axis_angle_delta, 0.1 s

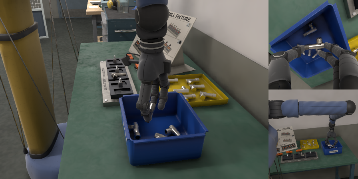R 551 -715 102, 6 1 -100, 45 89 4, 51, tips 0 -38 176, 15 42 178, -15 29 176. Base. Camera 485 -1256 456, 2 88 -47, 100 -2 0

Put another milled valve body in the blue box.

position: 0.0 0.0 -3.8; rotation: -0.09 -0.99 0.14 0.3; gripper: 3.6; thumb: 0.0 0.8 -0.2; index: 0.0 -1.5 -0.2; middle: 0.0 0.0 0.0
base: 0.0 0.0 0.0
